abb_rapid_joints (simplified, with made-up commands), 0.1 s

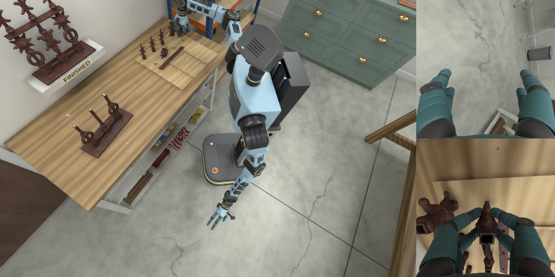R joints 104 101 -95 79 85 -93 -158, 336 -661 921, 8 -4 -100, -72 69 -9, 11, tips 19 -12 130, 19 16 131, -19 15 131, -19 -13 130. L joints -19 5 28 47 58 13 130, 196 516 427, 41 59 -70, 69 30 66, 112, tips 19 66 131, 19 -66 131, -19 -66 131, -19 66 131. Torso joints 622. Base. Camera 353 555 1827, -11 -42 -90, -99 11 7
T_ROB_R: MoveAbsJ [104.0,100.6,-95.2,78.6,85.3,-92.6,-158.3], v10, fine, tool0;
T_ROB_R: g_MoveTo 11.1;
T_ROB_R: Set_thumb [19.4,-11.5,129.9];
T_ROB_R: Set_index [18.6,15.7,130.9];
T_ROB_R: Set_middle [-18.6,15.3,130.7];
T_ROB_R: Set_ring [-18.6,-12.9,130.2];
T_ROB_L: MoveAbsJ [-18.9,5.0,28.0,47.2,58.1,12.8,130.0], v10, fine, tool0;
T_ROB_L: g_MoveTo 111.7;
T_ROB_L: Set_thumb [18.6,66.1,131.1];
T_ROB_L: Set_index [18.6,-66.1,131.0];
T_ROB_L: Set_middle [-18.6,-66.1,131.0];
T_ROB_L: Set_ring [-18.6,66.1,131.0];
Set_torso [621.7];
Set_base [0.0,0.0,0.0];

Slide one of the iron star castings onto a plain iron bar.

T_ROB_R: MoveAbsJ [108.3,104.7,-94.3,96.5,82.6,-90.0,-139.8], v800, fine, tool0;
T_ROB_R: g_MoveTo 0.0;
T_ROB_R: Set_thumb [18.4,13.3,115.1];
T_ROB_R: Set_index [18.6,-23.3,104.9];
T_ROB_R: Set_middle [-18.6,-23.1,104.3];
T_ROB_R: Set_ring [-18.6,23.3,105.0];
T_ROB_L: MoveAbsJ [-19.1,4.6,28.5,47.8,58.2,12.4,129.3], v30, fine, tool0;
T_ROB_L: Set_ring [-18.6,66.2,131.0];
Set_torso [620.6];
Set_base [0.0,0.1,0.0];
